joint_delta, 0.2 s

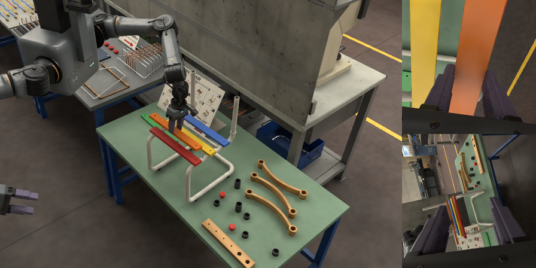R joints 79 125 -99 93 -25 59 -44, 284 -649 438, 75 50 -43, -28 -34 -90, 56. L joints 102 9 -112 77 -68 23 -43, 531 12 345, -7 -12 -99, -39 -91 14, 40. Torso joints 473. Base. Camera 1133 -1313 1593, -25 71 -66, 93 36 3

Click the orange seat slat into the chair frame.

L492440452426493479469460 B500500500
